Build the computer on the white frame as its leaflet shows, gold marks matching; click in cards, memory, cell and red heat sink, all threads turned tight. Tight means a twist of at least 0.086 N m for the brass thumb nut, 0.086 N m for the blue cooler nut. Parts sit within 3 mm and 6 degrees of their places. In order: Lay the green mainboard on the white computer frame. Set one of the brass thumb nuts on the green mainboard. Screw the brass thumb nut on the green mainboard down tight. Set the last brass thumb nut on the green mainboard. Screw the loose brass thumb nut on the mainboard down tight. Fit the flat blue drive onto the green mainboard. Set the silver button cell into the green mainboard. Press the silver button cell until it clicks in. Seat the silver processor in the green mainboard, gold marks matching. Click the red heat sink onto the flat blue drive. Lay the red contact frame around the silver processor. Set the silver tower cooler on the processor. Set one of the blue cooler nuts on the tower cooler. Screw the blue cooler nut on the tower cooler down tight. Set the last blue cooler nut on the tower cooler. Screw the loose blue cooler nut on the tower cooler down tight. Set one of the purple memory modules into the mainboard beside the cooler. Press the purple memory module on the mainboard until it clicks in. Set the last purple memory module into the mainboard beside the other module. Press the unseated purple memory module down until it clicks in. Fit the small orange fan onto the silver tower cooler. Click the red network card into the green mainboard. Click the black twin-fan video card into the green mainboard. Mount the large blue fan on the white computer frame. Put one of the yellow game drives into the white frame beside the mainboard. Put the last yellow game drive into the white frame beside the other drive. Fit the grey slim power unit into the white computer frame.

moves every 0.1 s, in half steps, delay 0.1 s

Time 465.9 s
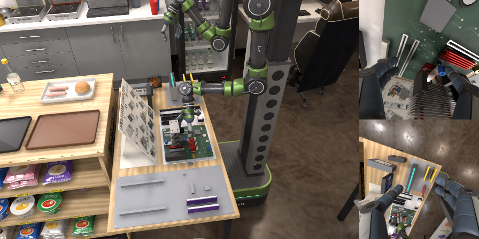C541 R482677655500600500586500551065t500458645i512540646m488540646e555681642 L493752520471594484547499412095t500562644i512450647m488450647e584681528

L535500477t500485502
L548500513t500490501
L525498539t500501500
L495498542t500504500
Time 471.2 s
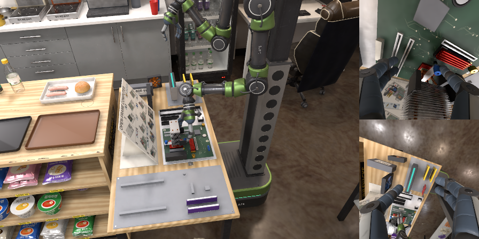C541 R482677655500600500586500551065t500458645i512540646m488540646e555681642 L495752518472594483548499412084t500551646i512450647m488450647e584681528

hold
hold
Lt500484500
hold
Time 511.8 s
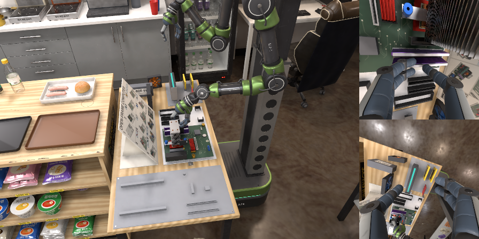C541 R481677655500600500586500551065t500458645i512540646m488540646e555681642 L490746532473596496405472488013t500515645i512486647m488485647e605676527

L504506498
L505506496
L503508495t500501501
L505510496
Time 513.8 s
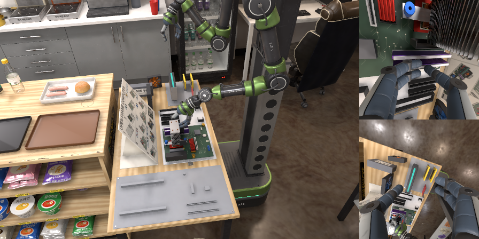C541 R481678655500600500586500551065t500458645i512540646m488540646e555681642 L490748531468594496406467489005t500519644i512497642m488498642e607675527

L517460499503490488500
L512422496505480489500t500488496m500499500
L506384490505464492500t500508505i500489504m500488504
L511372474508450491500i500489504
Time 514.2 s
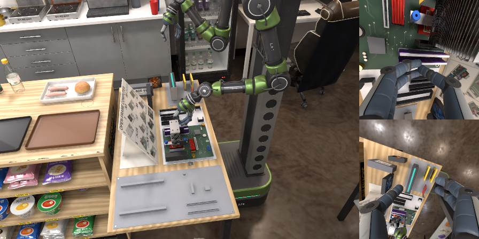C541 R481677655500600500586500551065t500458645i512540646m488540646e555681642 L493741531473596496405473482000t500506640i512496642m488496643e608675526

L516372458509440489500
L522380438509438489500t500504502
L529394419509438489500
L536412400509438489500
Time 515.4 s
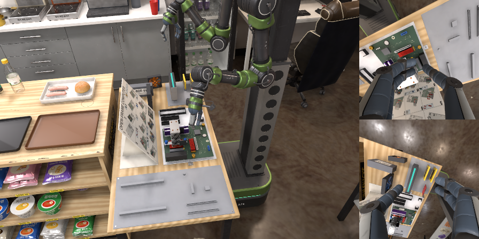C541 R481677655500600500586500551065t500458645i512540646m488540646e555681642 L510708484496600498467497406013t500515646i512486646m488486646e593679539

L521544447504466493500
L512538472500478496500
L507524488499488497500
hold
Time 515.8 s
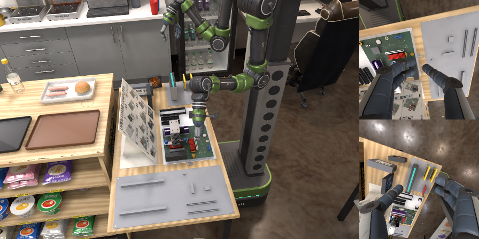C541 R481677655500600500586500551065t500458645i512540646m488540646e555681642 L514714475500600500486500401013t500515646i512486646m488486646e586680539

hold
hold
hold
B500507500
B500519500
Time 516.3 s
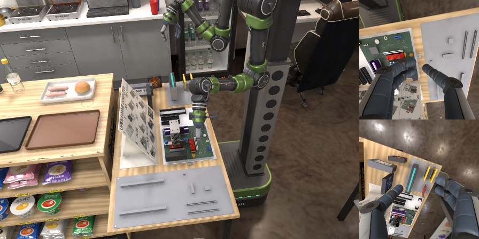C541 R481677655500600500586500551065t500458645i512540646m488540646e555681642 L514715475500600500487500401013t500515646i512486646m488486646e586680539

B500533500
L503504488 B500545500
B500554500
B500558500
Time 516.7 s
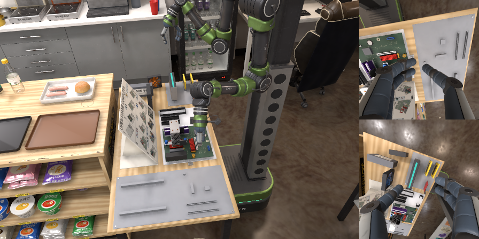C541 R482678644500600499586500551065t500458645i512540646m488540646e556681630 L515715464500600499487499401013t500515646i512486646m488486646e587680526

B500556499
B501550499
B501541500
B500529500
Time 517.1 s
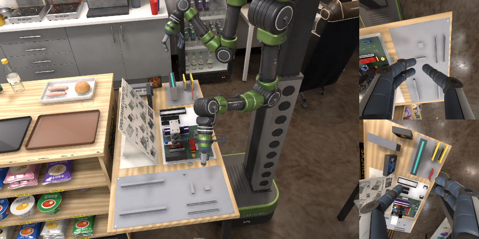C541 R485677617500600501586500551065t500458645i512540646m488540646e559681606 L518716438500600500487500401013t500515646i512486646m488486646e590680502

B500515500
hold
hold
hold
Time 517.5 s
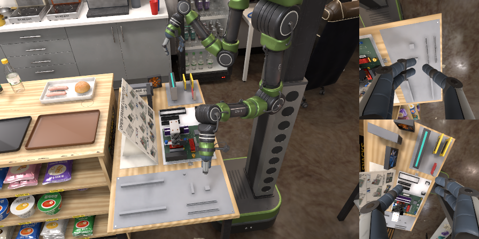C541 R486677610500600500586500551065t500458645i512540646m488540646e560681598 L518715430500600500487500401013t500515646i512486646m488486646e591680494

hold
hold
hold
hold
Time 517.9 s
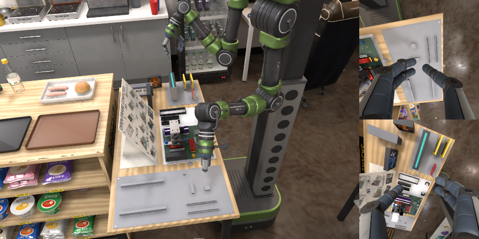C541 R486678611500600500586500551065t500458645i512540646m488540646e560681598 L518715431500600499487500401013t500515646i512486646m488486646e591680494

hold
hold
hold
hold
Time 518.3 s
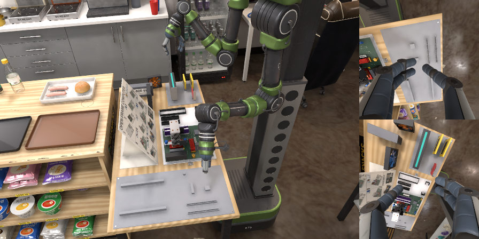C541 R486677611500600500586500551065t500458645i512540646m488540646e560681598 L518715431500600500487500401013t500515646i512486646m488486646e591680494

hold
R503500499i500501500m500501500
R496510507503502502500t500491500i500509500m500509500
R488522516510502504500t500483500i500518500m500518500
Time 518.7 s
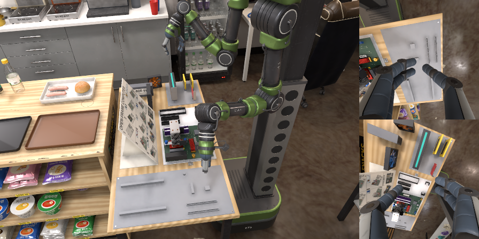C541 R486678611500600500586500551066t500458645i512540646m488540646e560681598 L518715431500600500487500401013t500515646i512486646m488486646e591680494

R476540527515506507500t500479500i500522500m500522500
R465556535521508508500
R454572544528510512500
R447584552532510513500t500497500
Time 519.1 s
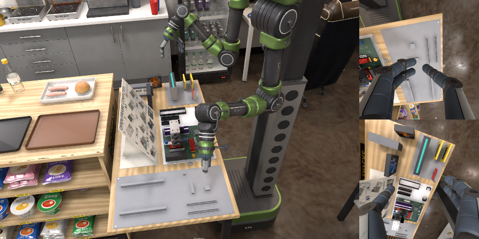C541 R482683615497600507588499548107t500438646i512562647m488562647e562681597 L518715431500600500487500401013t500515646i512486646m488486646e591680494

R443590559535510515500
R442592560535512515500
R442594560534512517500
R440594559536512518500
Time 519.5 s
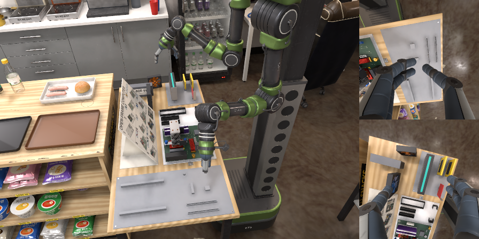C541 R472698624492596525591497542112t500435646i512564647m488564647e567681595 L518715431500600500487500401013t500515646i512486646m488486646e591680494

R440594559536512518500
R440594559537512516500
R440594559535512515500
R441594558535510515500
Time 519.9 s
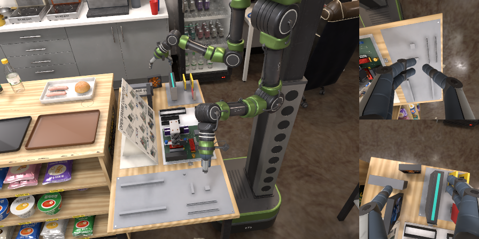C541 R461714635486588545594497535112t500435646i512564647m488564647e568681595 L518715431500600500487500401013t500515646i512486646m488486646e591680494

R445588551533508516500
R455580543528508515500
R467564531521506511500
R478550520516504508500
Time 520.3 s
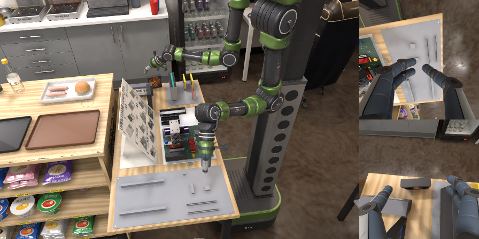C541 R452729644483577562596498528112t500435646i512564647m488564647e563681596 L518715431500600500487500401013t500515646i512486646m488486646e591680494

R488534512510502506500
R494522506507502504500
hold
hold
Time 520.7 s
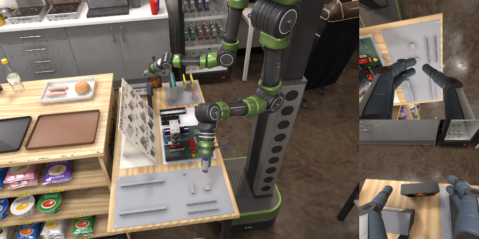C541 R449736647482571568596500526112t500435646i512564647m488564647e559681597 L518715431500600500487500401013t500515646i512486646m488486646e591680494

hold
hold
hold
R502508501
R503516502
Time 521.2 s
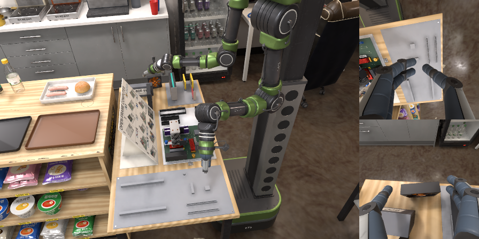C541 R448736647482571568597500526112t500435646i512564647m488564647e559681597 L518715431500600500487500401013t500515646i512486646m488486646e591680494

R503528502502502501500
R502536504
R502542501
R502540501
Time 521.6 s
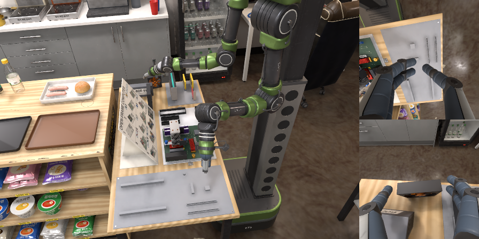C541 R449741647482570569597500525112t500435646i512564647m488564647e558681597 L518715431500600500487500401013t500515646i512486646m488486646e591680494

R502536501
R502530501
R503522499
R503514499
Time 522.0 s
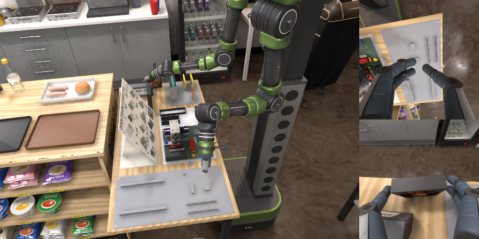C541 R448747647482570569597500525112t500435646i512564647m488564647e556681598 L518715431500600500487500401013t500515646i512486646m488486646e591680494

hold
hold
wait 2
Rt500508500i500492500m500492500
Rt500512500i500488500m500488500
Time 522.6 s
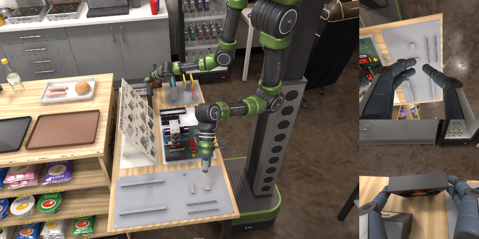C541 R449749647482570569597500525112t500435646i512564647m488564647e556681598 L518715431500600500487500401013t500515646i512486646m488486646e591680494

Rt500511500i500488500m500488500
Rt500511500i500488500m500488500
Rt500503500i500497500m500497500
Rt500514500i500490500m500490500
Rt500526498i500482500m500482500
Rt500531497i500477499m500477499
Rt500532496i500474498m500474498
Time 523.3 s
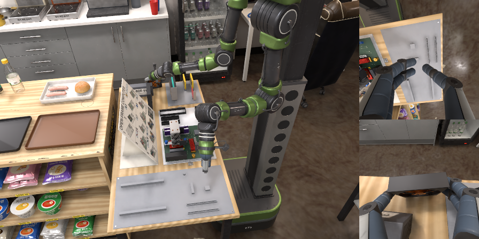C541 R449749647482570569597500525086t500448645i512552646m488552646e556681598 L518715431500600500487500401013t500515646i512486646m488486646e591680494

Ri500473498m500473498
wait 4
R500498500
hold
hold
R501482498
R501462498
R503434499
R504412498500498500500
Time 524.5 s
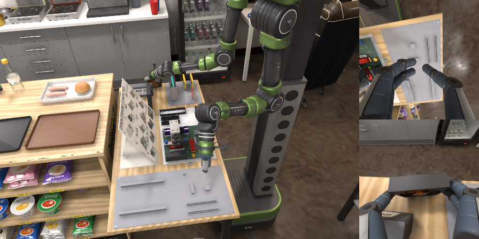C541 R448747647482570569597500525086t500449645i512552646m488552646e556681598 L518715431500600500487500401013t500515646i512486646m488486646e591680494

R507388493500488500500
R511374483500478500500
R518372464500468500500
R524378442500466500500
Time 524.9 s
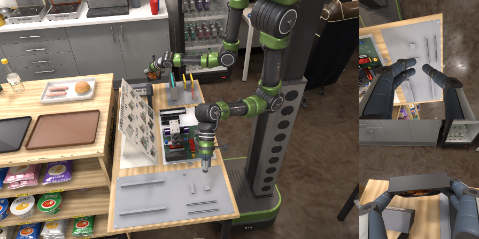C541 R449730646478571568595500530086t500449645i512552646m488552646e562681597 L518715431500600500487500401013t500515646i512486646m488486646e591680494

R531394416502464501500
R537414398502464501500
R543436385500466500500
R545454377500466500500
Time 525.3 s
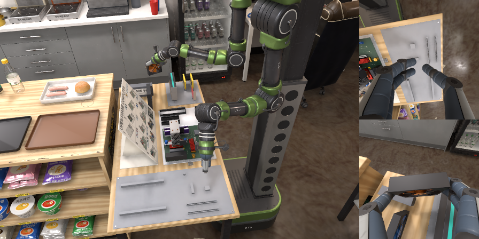C541 R453712634465570562587500549086t500449645i512552646m488552646e573681595 L518715431500600500487500401013t500515646i512486646m488486646e591680494

R548470372500466500500
R549482371500466500500
R550490369500466500500
R549496368500466500500
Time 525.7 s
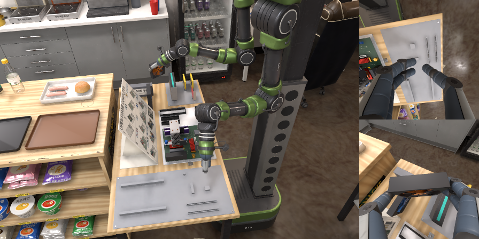C541 R460705613453570554576500565086t500449645i512552646m488552646e585679596 L518715431500600500487500401013t500515646i512486646m488486646e591680494

R549500368500464500500
R549502368500464500500
R549502368499464502500
R547502367499466502500
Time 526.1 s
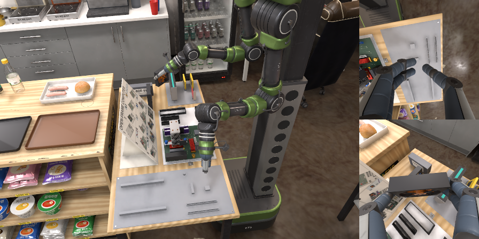C541 R468704590443570544561500579086t500449645i512552646m488552646e593677604 L518715431500600500487500401013t500515646i512486646m488486646e591680494

R547502367498466499500
R547500367498466499500
R549502368498464499500
R548502365499464502500
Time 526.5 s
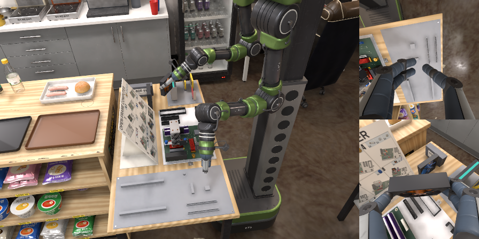C541 R476704568436570532544500590086t500449645i512552646m488552646e592676612 L518715431500600500487500401013t500515646i512486646m488486646e591680494

R548502365500464500500
R548500365500464500500
R548500365498466499500
R547502367498466499500
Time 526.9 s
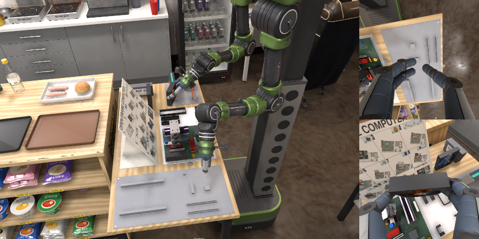C541 R484704546430569518525500597086t500449645i512552646m488552646e584677616 L518715431500600500487500401013t500515646i512486646m488486646e591680494

R547502367498464499500
R547508367500464500500
R545526375500464500500
R540548390500466500500
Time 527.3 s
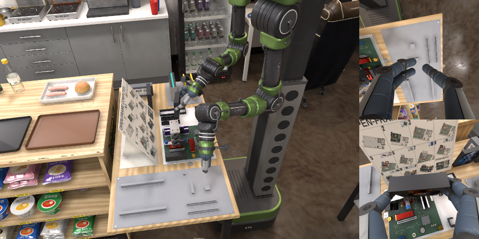C541 R491705523428569504505500600086t500449645i512552646m488552646e575679612 L518715431500600500487500401013t500515646i512486646m488486646e591680494

R527572425498474499500
R515584460
R507582488
R504566498
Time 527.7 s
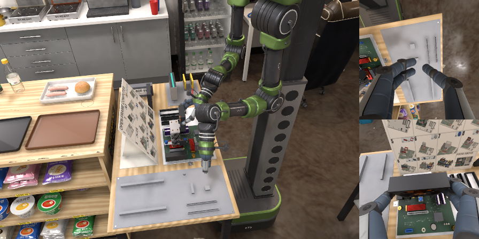C541 R496715508428570493490499599086t500449645i512552646m488552646e571680608 L518715431500600500487500401013t500515646i512486646m488486646e591680494

R502544501
R502526501
R502512501
hold
